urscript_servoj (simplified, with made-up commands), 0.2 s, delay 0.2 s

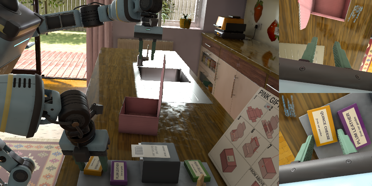R joints 129 82 -110 101 108 -61 -68, 481 -433 820, 19 37 -91, 97 -20 12, 53. L joints 133 9 -82 48 100 -99 -55, 643 68 1015, -2 -17 -98, -99 12 0, 36. Torso joints 342. Base. Camera 542 -1144 1270, 6 95 -32, 100 -5 7
right: servoj([2.2567, 1.4382, -1.9142, 1.7637, 1.8908, -1.0691, -1.1909])
right: rq_move(133)
left: servoj([2.3171, 0.1509, -1.4317, 0.8354, 1.7522, -1.7278, -0.9597])
left: rq_move(171)
set_torso([0.342])
set_base([0.000, 0.000, 0.0000])

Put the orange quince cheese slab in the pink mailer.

right: servoj([2.2644, 1.4466, -1.9031, 1.7651, 1.8925, -1.0885, -1.1916])
right: rq_move(154)
left: servoj([2.3170, 0.1515, -1.4315, 0.8369, 1.7522, -1.7276, -0.9589])
set_base([0.000, 0.000, 0.0001])
